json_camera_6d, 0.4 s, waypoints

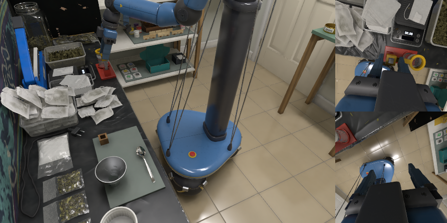R -223 -479 1188, -10 75 65, -17 -66 73, 94. L -285 -259 1005, -32 79 52, -41 -61 68, 42. Base. Camera 595, 1 -75 -66
{"right": {"position": [-0.223, -0.479, 1.188], "rotation": [-0.981, 0.040, -0.190, -0.169, -0.658, 0.734], "gripper": 0.094}, "left": {"position": [-0.285, -0.259, 1.005], "rotation": [-0.854, -0.010, -0.520, -0.406, -0.611, 0.679], "gripper": 0.042}, "base": [0.000, 0.000, 0.000]}

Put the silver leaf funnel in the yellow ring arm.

{"right": {"position": [-0.222, -0.479, 1.188], "rotation": [-0.981, 0.040, -0.191, -0.169, -0.658, 0.734], "gripper": 0.094}, "left": {"position": [-0.284, -0.283, 0.975], "rotation": [-0.854, -0.009, -0.520, -0.406, -0.612, 0.679], "gripper": 0.042}, "base": [0.000, 0.000, 0.000]}
